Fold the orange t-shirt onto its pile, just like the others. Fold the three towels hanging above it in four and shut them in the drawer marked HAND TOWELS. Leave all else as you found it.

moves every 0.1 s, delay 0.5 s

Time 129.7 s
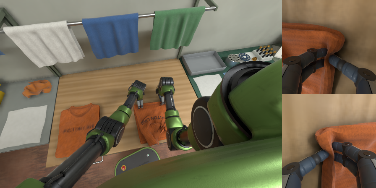C560 R543724354511593464529462412003t500492641i512512645m488512645e546658272 L500723346507593463483537591001t500508641i512490645m488488645e470633275 E475560

Lt500484492
R500500497 L499501497
R500496497501500500500 L499497496
R501490496502500500500 L499491495502500501500
R501482495503500501500 L500482493503500501500
R502472493504500501500t500515493i500485494 L500473492505500501500i500515493
R502462492506500501500 L500463491506500501500
R502455493507500502500 L499456491507500502500
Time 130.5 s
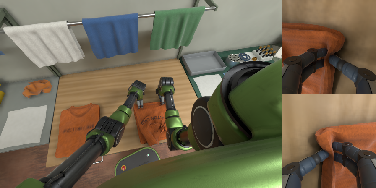C560 R543724354511593464529462412003t500492641i512512645m488512645e546658272 L500723346507593463483537591001t500508641i512490645m488489645e470633275 E475560

R502451494508500502500t500516492 L499452491508499502500
R501450495508499503500i500485493 L500450493508499502500
R501450496508499503500 L500450494508499502500
R501450496508498503500 L500449495508499502500
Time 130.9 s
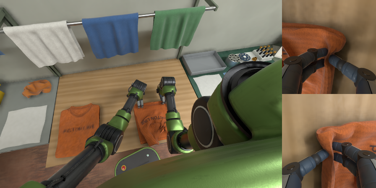C561 R543717352510594468529466410003t500492641i512512645m488512645e546658268 L500717344506594467482533593001t500508641i512490645m488489645e468639268 E475560

R501450496508499502500 L500449495508499502500
R500450496508498503500 L500450494508498502500m500516493
R500450497508498503500 L500450494509498502500
R500450497509498503500 L500450495509498503500
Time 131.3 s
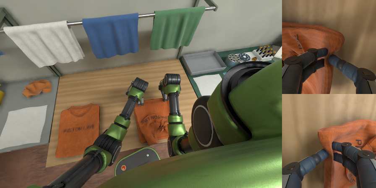C560 R544700351507597478530477408003t500492641i512511645m488512645e546658263 L500700342505597477481523595001t500508641i512490645m488489645e466645259 E475560

R501450497509498503500 L500451496509498503500
R501451497509497503500m500485494 L500452496508497503500
R500453498508497503500 L499453496508497502500
R500458498507497503500 L500458497508497502500
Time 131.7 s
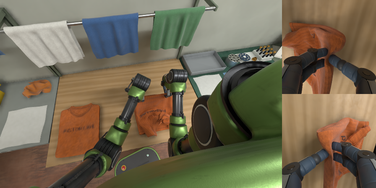C560 R544684350505599487532486406003t500491642i512511645m488512645e546658261 L500684341503599486479514597001t500508641i512490645m488489645e466647255 E475560

R500464498506497503500 L500465498507498501500
R500473498505498502500 L499474498505498501500
R500482498 L499482498503499501500
R500489498502499500500 L499489498502499501500
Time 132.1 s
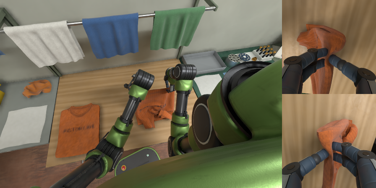C560 R544664350501600500536499407003t500492642i512511645m488511645e546658263 L500665340500600499476501597001t500508642i512490645m488489645e468647255 E475560

hold
hold
hold
hold
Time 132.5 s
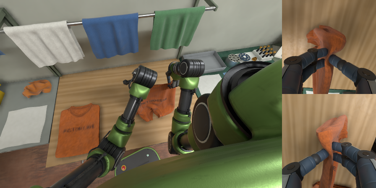C560 R544653350497600507539508408003t500491642i512511645m488511645e547658267 L500653340498600507473493596001t500508642i512491645m488489645e470646256 E475560

hold
hold
R499498499 L499498498
R499494499e500495502 L499494498e500495501
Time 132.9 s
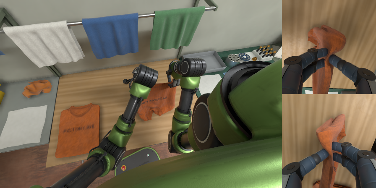C560 R544651350497600508539509408003t500491642i512511645m488511645e547658269 L500651340497600508473491596001t500508642i512491645m488489645e470645256 E475560

R500487499e500488501 L499487498e500488501
R500479498e500480501 L500479499e500480501
R500472498e501476504 L500471498e501475502
R500469498e501475506 L499469498e501473503
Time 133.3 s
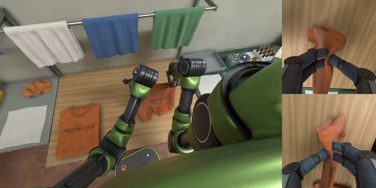C560 R544651350497600508539508408003t500491642i512511645m488511645e547658269 L500651340497600508473491596001t500508642i512491645m488489645e470645256 E475560

R500470499e501475505 L499471498e501474502
R500473499e500475502 L499474499e500475501
R499474499e500475501 L499474499e500475501
R499474498e500475501 L499474498e500475501
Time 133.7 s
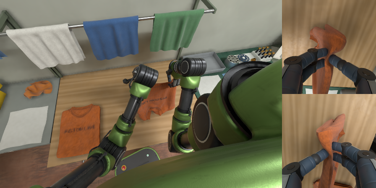C560 R544650350497600508539508408003t500491642i512511645m488511645e547659269 L500651340497600508473492596001t500508642i512491645m488489645e471646256 E475560

R499475498e500475501 L499475498e500475500
R500476498e500475500 L499476498e499476500
R500477498e500475499 L499477498e499476499
R500481498e500476495 L499481498e498477498
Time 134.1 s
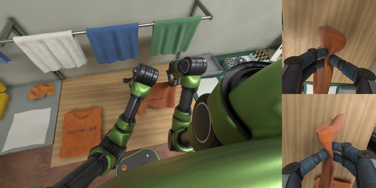C560 R544649350497600508539508408003t500491642i512511645m488511645e547659270 L500649340497600508473491596001t500508642i512491645m488489645e471646257 E475560

R500488498e500483495 L499488498e498484498
hold
hold
hold
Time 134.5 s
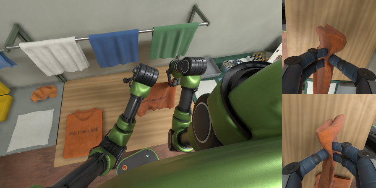C560 R544649350497600508539508408003t500491642i512511645m488511645e547659270 L500649340497600508473491596001t500508642i512491645m488489645e471646257 E475560

R499498499
hold
hold
hold
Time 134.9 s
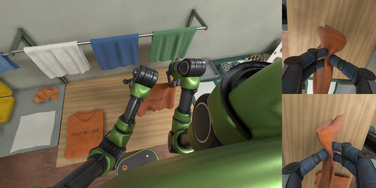C560 R544651350497600508539508408003t500491642i512511645m488511645e547658269 L500651340497600508473492596001t500508642i512491645m488489645e470646256 E475560

hold
hold
hold
hold
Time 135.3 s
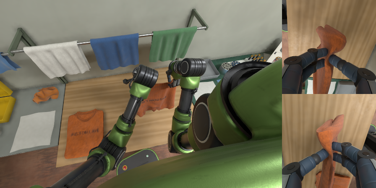C560 R544651350497600508539508408002t500491642i512511645m488511645e547658268 L500651340497600508473492596001t500508642i512491645m488489645e470645256 E475560

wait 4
R501499499500500501500 L501499497500499500500
R502499500501499501500 L504499496500498499500
R504500501502498501500 L507499494501496499500
R507501502503496500500 L510500492501494499500
R509501504503495500500 L514501489500491498500
R511501505504494500500 L518502487499489497500
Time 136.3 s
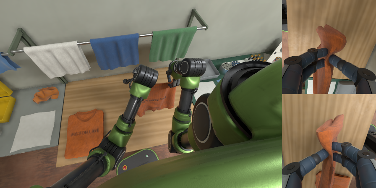C560 R544651350497600508539508408002t500491642i512511645m488511645e547658269 L500651340497600508473491596001t500508642i512491645m488489645e470645256 E475560

R511502505504493500500 L521503485499488496500
R511503505505491499500 L521503485499487496500
R510504505505490499500 L522503484499487495500
R509504504505490498500 L521503484499487493500
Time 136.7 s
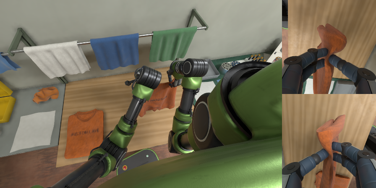C560 R546651351496599510542511410002t500491642i512511645m488511645e547658268 L503651338498600509467491594001t500508642i512491645m488489645e472645256 E475560

R508504504504489498500 L521504484499487492500
R507504503504488497500 L520504484499487491500
R505504503504486497500 L520505484499487490500
R505504503504486496500 L520505484499487489500
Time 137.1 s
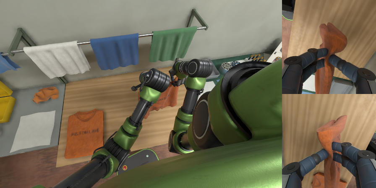C560 R550653353495599515550515415002t500491642i512511645m488511645e548658268 L510653333501600507453494588000t500508642i512491645m488490645e475645255 E475560

R504505502504485496500 L520505484499487488500t500484492
R503505501504485495500 L520505484500487487500
R502506500504485495500 L520506484500488486500
R501506500504485494500 L520507484500488485500
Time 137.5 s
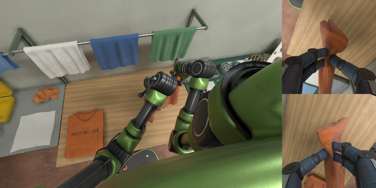C560 R553654355495598518561517422002t500491642i512511645m488511645e548658268 L517654329509599507441499581000t500508642i512491645m488490645e477644253 E475560

R500507499503484494500 L519508485500489484500i500515493
R499507499503484493500 L519508485501489483500
R499508498503485493500 L519508486501490483500
R498508497503486493500 L518508486502491483500
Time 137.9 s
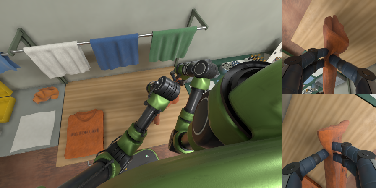C560 R554657357497597523576517437002t500492642i512511645m488511645e548658268 L526657323523597509428511569000t500507642i512491645m488490645e477646251 E475560

R498507496503488494500 L515507487502493485500
R497505497503490495500m500485494 L512506489502494487500
R498503497502493496500 L508504492501496490500
R498502498501495498500i500485494 L506503495501498493500
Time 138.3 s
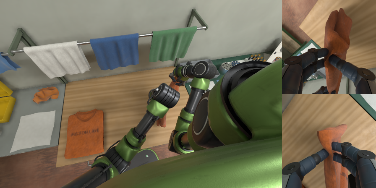C560 R555659357500596526588513454002t500492642i512511645m488511645e548658268 L534660319540590514423525558000t500507642i512491645m488490645e475648246 E475560

L503501497
Rm500485493
Rt500517492
hold
